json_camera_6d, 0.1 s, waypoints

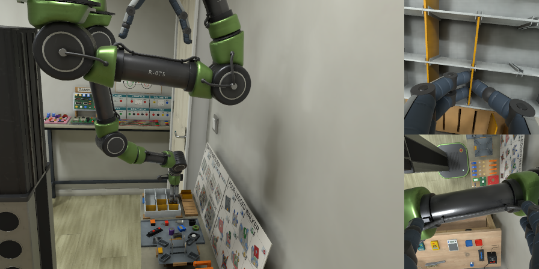R -106 -231 737, -8 95 30, 98 2 20, 126, tips 0 -75 146, 12 74 147, -12 74 147. L -147 324 1591, -9 97 22, -21 -23 95, 0, tips 0 8 144, 12 -9 146, -12 -9 145. Base. Camera 1625, 8 -95 -30
{"right": {"position": [-0.106, -0.231, 0.737], "rotation": [-0.185, -0.306, 0.934, 0.979, 0.021, 0.201], "gripper": 0.126, "thumb": [0.000, -0.075, 0.146], "index": [0.012, 0.074, 0.147], "middle": [-0.012, 0.074, 0.147]}, "left": {"position": [-0.147, 0.324, 1.591], "rotation": [-0.974, -0.042, -0.224, -0.208, -0.233, 0.950], "gripper": 0.000, "thumb": [0.000, 0.008, 0.144], "index": [0.012, -0.009, 0.146], "middle": [-0.012, -0.009, 0.145]}, "base": [0.000, 0.000, 0.000]}

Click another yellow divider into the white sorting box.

{"right": {"position": [-0.106, -0.232, 0.738], "rotation": [-0.185, -0.306, 0.934, 0.980, 0.019, 0.200], "gripper": 0.126, "thumb": [0.000, -0.075, 0.146], "index": [0.012, 0.074, 0.147], "middle": [-0.012, 0.074, 0.147]}, "left": {"position": [-0.146, 0.305, 1.585], "rotation": [-0.974, -0.043, -0.224, -0.208, -0.233, 0.950], "gripper": 0.004, "thumb": [0.000, 0.010, 0.144], "index": [0.012, -0.011, 0.146], "middle": [-0.012, -0.011, 0.145]}, "base": [0.000, 0.001, 0.000]}
